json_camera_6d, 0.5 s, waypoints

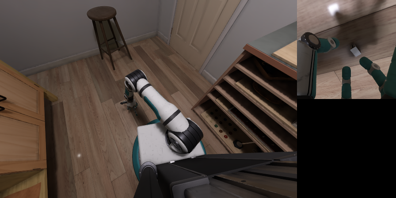R -183 90 1137, 0 50 87, 69 -62 36, 51, tips 0 -33 147, 113 -36 129, 20 27 147, -20 27 147, -112 -36 129. Base. Head -10 60. Camera 1117, 0 -50 -87
{"arm": {"position": [-0.183, 0.090, 1.137], "rotation": [-0.721, -0.604, 0.341, 0.693, -0.624, 0.360], "gripper": 0.051, "thumb": [0.000, -0.033, 0.147], "index": [0.113, -0.036, 0.129], "middle": [0.020, 0.027, 0.147], "ring": [-0.020, 0.027, 0.147], "little": [-0.112, -0.036, 0.129]}, "base": [0.000, 0.000, 0.000], "head": [-0.175, 1.046]}

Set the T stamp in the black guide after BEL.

{"arm": {"position": [-0.180, 0.102, 1.170], "rotation": [-0.721, -0.599, 0.348, 0.693, -0.621, 0.366], "gripper": 0.051, "thumb": [0.000, -0.033, 0.147], "index": [0.113, -0.036, 0.129], "middle": [0.019, 0.027, 0.147], "ring": [-0.020, 0.028, 0.147], "little": [-0.113, -0.036, 0.129]}, "base": [0.000, 0.000, 0.000], "head": [-0.177, 1.046]}
